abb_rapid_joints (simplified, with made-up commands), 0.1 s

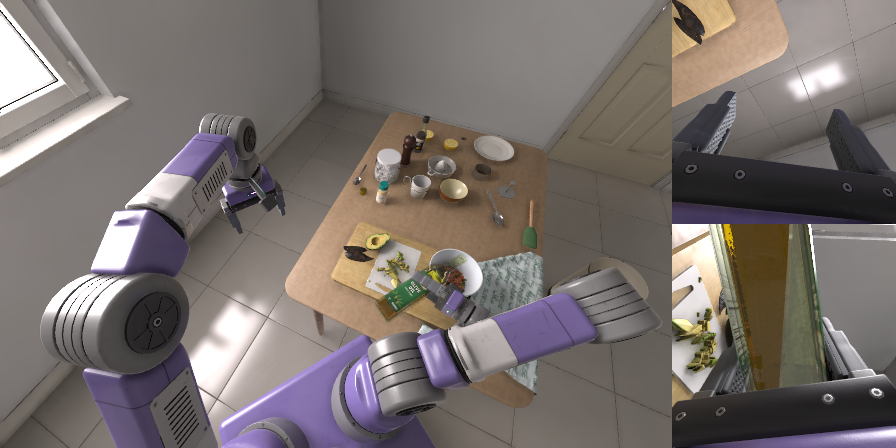R joints 111 40 16 127 59 77 -105, 198 -394 173, 94 34 -8, 0 23 97, 66. L joints -37 40 -1 69 -16 84 40, 452 -70 393, 0 0 -100, 0 100 0, 94. Torso joints 217. Camera 33 -36 906, 50 -28 -82, -49 -87 0
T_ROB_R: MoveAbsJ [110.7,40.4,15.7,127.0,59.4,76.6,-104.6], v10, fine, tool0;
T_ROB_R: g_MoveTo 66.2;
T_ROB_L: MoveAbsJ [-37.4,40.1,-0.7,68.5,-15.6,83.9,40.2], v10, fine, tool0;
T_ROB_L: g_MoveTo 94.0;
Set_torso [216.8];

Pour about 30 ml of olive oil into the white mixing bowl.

T_ROB_R: MoveAbsJ [110.1,42.2,15.1,126.1,59.0,77.8,-101.1], v80, fine, tool0;
T_ROB_R: g_MoveTo 56.2;
T_ROB_L: MoveAbsJ [-37.3,40.0,-0.7,68.7,-15.6,83.8,40.2], v10, fine, tool0;
